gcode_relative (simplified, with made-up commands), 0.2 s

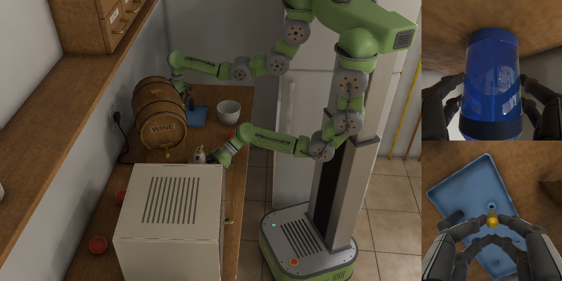R 537 -473 93, 0 0 -100, 79 61 0, 12, tips 18 -13 146, 18 15 146, -18 5 145, -18 -5 145. L 581 40 84, 83 22 -51, -26 97 0, 79, tips 19 48 147, 18 -47 146, -18 -46 146, -18 46 146. Base. Camera 849 1197 1286, -20 -74 -65, -95 30 -4

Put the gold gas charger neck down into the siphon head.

T1 G91 G1 X-12.0 Y6.1 Z10.3 A-0.3 B-1.0 C3.5 S0.0
T2 G91 G1 X0.0 Y0.0 Z0.0 A0.0 B0.0 C0.0 S64.7
